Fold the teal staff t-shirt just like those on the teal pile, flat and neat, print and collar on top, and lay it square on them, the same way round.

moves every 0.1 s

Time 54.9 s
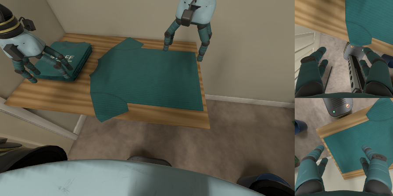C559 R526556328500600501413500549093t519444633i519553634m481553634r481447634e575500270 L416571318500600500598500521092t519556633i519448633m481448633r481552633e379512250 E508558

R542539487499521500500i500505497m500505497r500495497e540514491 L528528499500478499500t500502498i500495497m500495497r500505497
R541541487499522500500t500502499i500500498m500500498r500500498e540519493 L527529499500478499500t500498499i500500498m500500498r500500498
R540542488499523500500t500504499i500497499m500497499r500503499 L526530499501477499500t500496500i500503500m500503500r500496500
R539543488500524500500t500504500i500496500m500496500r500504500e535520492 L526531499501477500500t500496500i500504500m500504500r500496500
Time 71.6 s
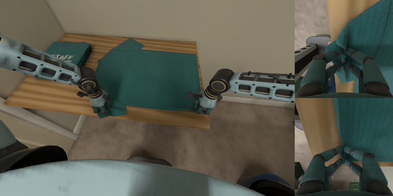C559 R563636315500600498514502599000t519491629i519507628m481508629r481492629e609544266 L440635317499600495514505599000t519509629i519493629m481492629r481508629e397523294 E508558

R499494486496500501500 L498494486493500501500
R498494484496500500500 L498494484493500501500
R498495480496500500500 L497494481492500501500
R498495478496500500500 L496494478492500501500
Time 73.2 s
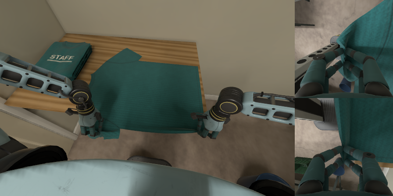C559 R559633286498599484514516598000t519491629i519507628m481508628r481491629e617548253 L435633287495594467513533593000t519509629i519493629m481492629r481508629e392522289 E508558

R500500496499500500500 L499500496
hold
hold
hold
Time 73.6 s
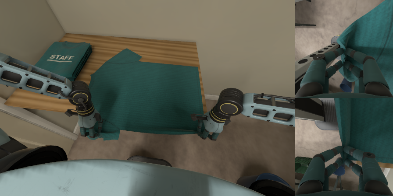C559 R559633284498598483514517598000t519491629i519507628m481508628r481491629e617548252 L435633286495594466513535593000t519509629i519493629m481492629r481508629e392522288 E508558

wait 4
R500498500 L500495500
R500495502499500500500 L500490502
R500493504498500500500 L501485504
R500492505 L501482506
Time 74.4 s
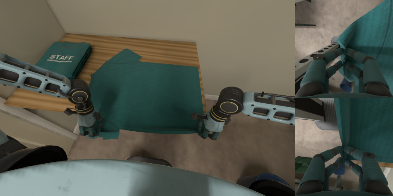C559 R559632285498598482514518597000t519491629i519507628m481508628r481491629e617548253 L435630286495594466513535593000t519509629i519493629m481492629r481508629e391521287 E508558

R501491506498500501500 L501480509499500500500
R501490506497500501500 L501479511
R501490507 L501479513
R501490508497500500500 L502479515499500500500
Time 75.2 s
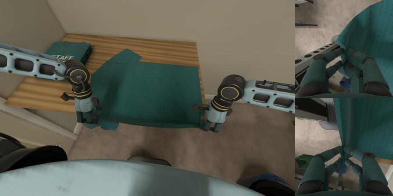C559 R560626290497597475513525596000t519491629i519507628m481508628r481491629e615546256 L436617296495593464513536592000t519509629i519493629m481492629r481508629e390517283 E508558

R502490512496500501500 L503479524
R502491513496500501500 L503479525
R502491514496500500500 L504480527499500500500
R502491515496500500500 L504481529499500500500
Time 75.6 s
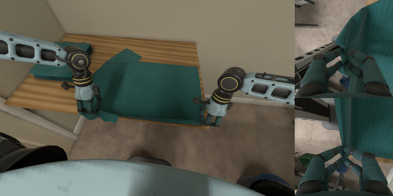C559 R561624294496596471513529595000t519491629i519507628m481508628r481491629e614545259 L437611304495593463513538592000t519509629i519493629m481492629r481508629e392516284 E508558

R502492516496500500500 L504483531
R502493516496500501500 L504485533498500501500
R502495517496500501500 L504489535e514508518
R502497517496500501500 L505493537e512514520
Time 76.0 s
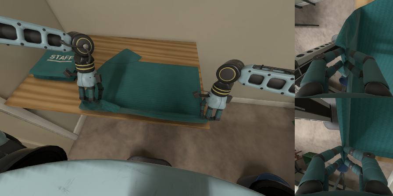C559 R561622299495594467513533593000t519491629i519507628m481508628r481491629e611544263 L439606313494592461513539591000t519509629i519493629m481492629r481508629e397515288 E508558

R502499518496500500500 L505498537499500500500e514516521
R502501518496500500500 L505502537e518514523
R502504517496500500500 L505508536499500500500
R502505516496500501500 L505511533
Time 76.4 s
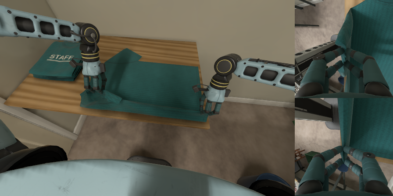C559 R562621305495592462513538591000t519491629i519507628m481508628r481491629e608545268 L441605326494591459513541590000t519509629i519493629m481492629r481508629e402519295 E508558

R502504511 L504509523
L502505512
hold
hold
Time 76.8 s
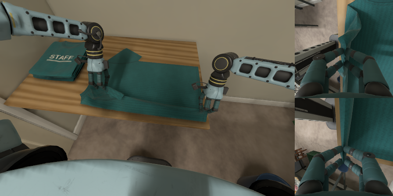C559 R563622308494591459513541590000t519491629i519507628m481508628r481491629e606546270 L442608332494591459513541590000t519509629i519493629m481492629r481508629e405522299 E508558

hold
hold
R500500500
hold
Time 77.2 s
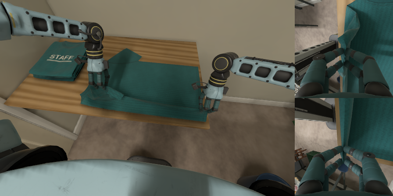C559 R563622308494591460513541590000t519491629i519507628m481508628r481491629e606546270 L441608332494591459513541590000t519509629i519493629m481492629r481508629e406522299 E508558

hold
hold
R500499499499500500500
hold
hold
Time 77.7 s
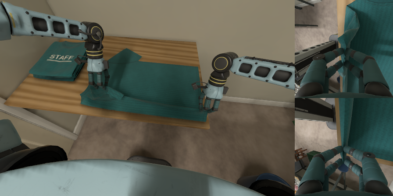C559 R563622308494591459513541590000t519491629i519507628m481508628r481491629e606546270 L441608332494591459513541590000t519509629i519493629m481492629r481508629e406522299 E508558

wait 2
R500500498
R500500497 L499499498 B501500500
R500500495 L499500496 B503500500
R499500494 L499500494 B505500500
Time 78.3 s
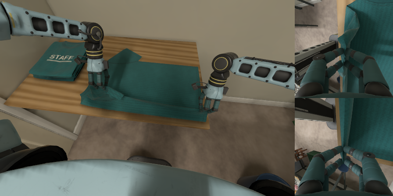C559 R563622308494591459512541590000t519491629i519507628m481508628r481491629e606546270 L441608332494591459513541590000t519509629i519493629m481492629r481508629e405522299 E508558

R499500492 L499500492 B506500500
R499499490 L499499491 B508500500
R499499488 L499499488 B509500500
R499499486 L499499486 B511500501
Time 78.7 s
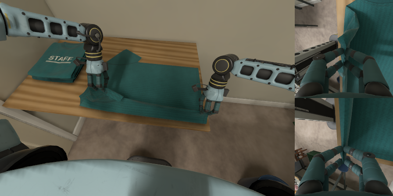C559 R562622305494591459513541590000t519491629i519507628m481508628r481491629e607546269 L441608329494591460513541590000t519509629i519493629m481492629r481508629e404521298 E508558

R498500485e505496493 L498500485 B511500501
R498500483 L498499483 B513500500
R498500481 L498499482 B513500500
R498499480 L498499480 B515501500
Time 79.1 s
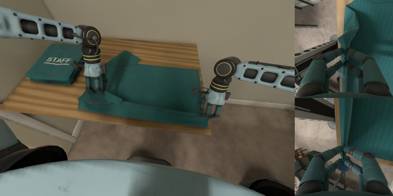C559 R562622300494591459513541590000t519491629i519507628m481508628r481491629e609544266 L441607325494591460513541590000t519509629i519493629m481492629r481508629e401520295 E508558

R498499479 L498499480 B515501501
R497499478 L497500479 B516500500
R497499478 L497500478 B517500501
R498500476 L498499477499500500500 B518500500
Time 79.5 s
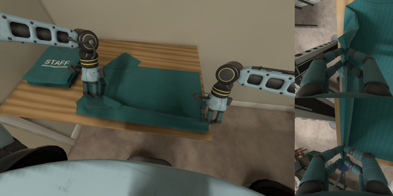C559 R561621294494591459513541590000t519491629i519507628m481508628r481491629e612544262 L440607318494591460513541590000t519509629i519493629m481492629r481508629e398519292 E508558

R498500476 L498499477 B518500500
R497500476 L497500477 B518500500
R497499476500501500500 L497499476 B518500501
R497499475 L497499476 B518501501
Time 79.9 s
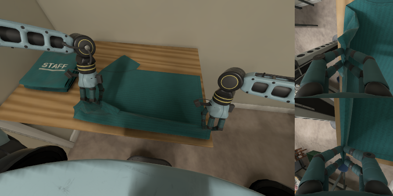C559 R560622287494591459513541590000t519491629i519507628m481508628r481491629e614545259 L439607312494591459513541590000t519509629i519493629m481492629r481508629e394518289 E508558

R497499476 L497499476 B517500501
R497500476e506500488 L497499477500501500500 B517500500
R497500477e505498490 L497500477 B517500500
R498500477 L498499478e489502491 B516501500
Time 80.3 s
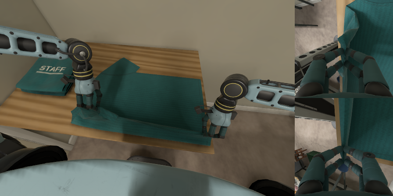C559 R559622279494591460513541590000t519491629i519507628m481508628r481491629e616545254 L438607304494591459513541590000t519509629i519493629m481492629r481508629e391517285 E508558

R498499479 L497500479 B515500501
R497500479 L497500480 B515500501
R498499480 L498499481 B514500500
R499500482 L499499483 B513500500
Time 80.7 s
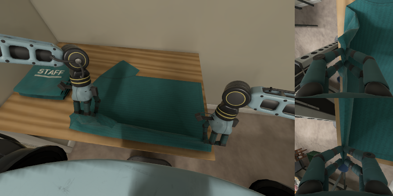C559 R558622273494591460513541590000t519491629i519507628m481508628r481491629e618546250 L437608298494591459513541590000t519509629i519493629m481492629r481508629e387519281 E508558

R498500484 L498500484 B511500500
R498499485 L498499485 B510500501
R498499487 L498500486 B509500500
R499499488 L499499489 B508500500
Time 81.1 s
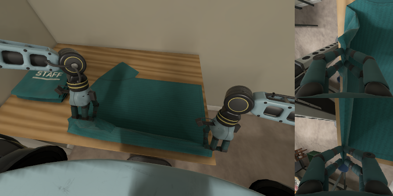C559 R558622268494591459513541590000t519491629i519507628m481508628r481491629e619547247 L437608294494591459513541590000t519509629i519493629m481492629r481508629e385519279 E508558

R499500491 L499500491 B506501500
R500500493 L499499493 B504500500
R499500494 L499499494 B503500500
hold
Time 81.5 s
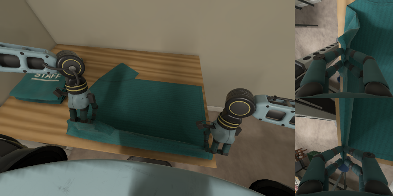C559 R558622266494591459513541590000t519491629i519507628m481508628r481491629e620548245 L436608291494591459514541590000t519509629i519493629m481492629r481508629e384520277 E508558

hold
hold
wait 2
R501502505499500500500 L501506508
R501505511497500500500 L502512518499500500500
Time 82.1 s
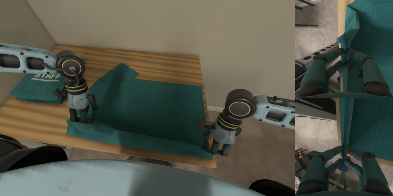C559 R557622266494591459513541590000t519491629i519507628m481508628r481491629e619548246 L436608291494591459513541590000t519509629i519493629m481492629r481508629e384520278 E508558

R502508515496500500500 L504518525
R502510516496500500500 L504520527
R502510514496500501500 L504521525499500500500
R501510511497500501500 L503521523
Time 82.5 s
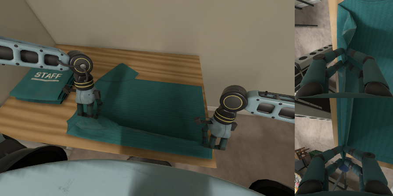C559 R558625271493589455513546588000t519491629i519507628m481507628r481491629e617548251 L438614299493590458513543589000t519509629i519493629m481492629r481508629e390520286 E508558

R501509510497500501500 L503521521
R502510509497500500500 L503522520500500500500
R502510510497500500500 L503522518
R501510509497500500500 L502522517499500500500
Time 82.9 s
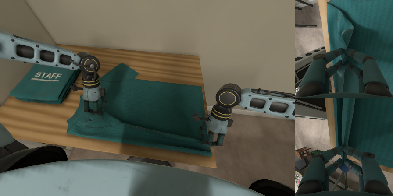C559 R559628274493587452513549586000t519491629i519507628m481507628r481491629e616549255 L438620306493590457513544589000t519509629i519493629m481492629r481508629e396523293 E508558

R501510508497500501500 L502521514
R501509506497500501500 L501521512
R501509505 L501521510t500480489
R501508504498500500500 L501520508500500500500
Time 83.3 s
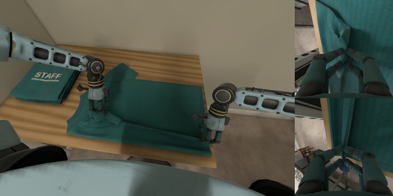C559 R559631276492585449513552584000t519491629i519507628m481507628r481491630e614550258 L439627310493589456513545588000t519509629i519493629m481492629r481508629e400527298 E508558

R501508504498500500500 L501518506
R500507503498500500500 L501516504
R500505502
L500506501
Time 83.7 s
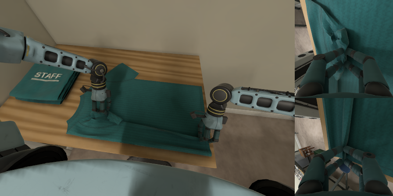C559 R559634278492584446512554583000t519491629i519506628m481507628r481490630e613552261 L440633313493589455513545588000t519509629i519493629m481492629r481508629e402531301 E508558

hold
hold
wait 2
R500499500501500500500t500520489i500472482m500471481r500531479 L500499500501500500500t500481490i500529481m500530480r500470480
R500499501502500500500t500519490i500473483m500472482r500530480 L500498500503500499500t500483491i500527483m500529482r500472482
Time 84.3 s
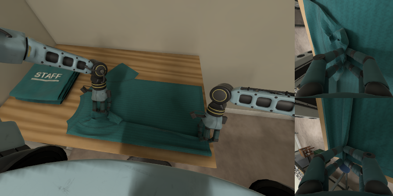C559 R559634278492584447512554583000t519491629i519506628m481507628r481490630e613552261 L440634313493589456513545588000t519509629i519493629m481492629r481508629e403531301 E508558

R500498501504500499500t500514493i500480489m500479488r500523486 L500498501504500499500t500487494i500520489m500522488r500479488
R500498502504500499500t500501499i500497499m500496498r500507497 L500498502504500499500t500499499i500503498m500505497r500496497
R500498502505500499500t500493501i500509502m500508502r500494501 L500499502504500500500t500507502i500491502m500493501r500508501
R501499502504500500500t500489502i500514503m500513503r500490502 L500499502504500500500t500511502i500487502m500489502r500512502
